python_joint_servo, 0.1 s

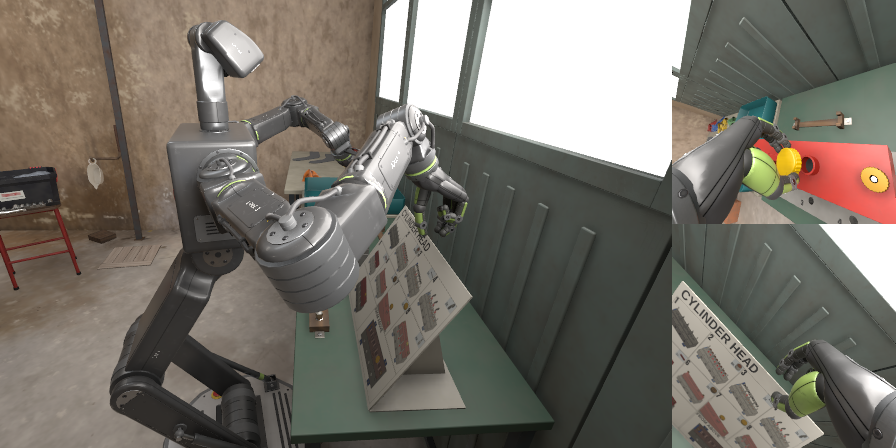R joints 103 81 -77 125 81 -84 44, 413 -326 1135, -1 0 -100, 100 1 -1, 25, tips 15 27 124, 24 67 126, 6 67 125, -10 40 66, -21 39 60. L joints 109 38 -102 123 69 -101 103, 438 170 1053, -7 16 -98, -91 -41 -1, 37, tips 15 -19 124, 23 -71 125, 6 -73 126, -10 -43 55, -22 -42 50. Torso joints 449. Base. Camera 35 -831 1403, 30 86 -40, 95 -31 3
right.servo_j([1.799, 1.407, -1.343, 2.179, 1.413, -1.461, 0.767])
right.gripper.move(0.025)
right.move_thumb(0.015, 0.027, 0.124)
right.move_index(0.024, 0.067, 0.126)
right.move_middle(0.006, 0.067, 0.125)
right.move_ring(-0.010, 0.040, 0.066)
right.move_little(-0.021, 0.039, 0.060)
left.servo_j([1.894, 0.655, -1.784, 2.143, 1.197, -1.761, 1.795])
left.gripper.move(0.037)
left.move_thumb(0.015, -0.019, 0.124)
left.move_index(0.023, -0.071, 0.125)
left.move_middle(0.006, -0.073, 0.126)
left.move_ring(-0.010, -0.043, 0.055)
left.move_little(-0.022, -0.042, 0.050)
torso.move(0.449)
base.move(0.000, 0.000, 0.000)

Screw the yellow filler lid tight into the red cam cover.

right.servo_j([1.799, 1.406, -1.343, 2.182, 1.413, -1.461, 0.770])
left.servo_j([1.850, 0.613, -1.804, 2.137, 1.171, -1.766, 1.880])
left.gripper.move(0.023)
left.move_thumb(0.016, -0.036, 0.121)
left.move_index(0.022, -0.064, 0.124)
left.move_middle(0.006, -0.064, 0.123)
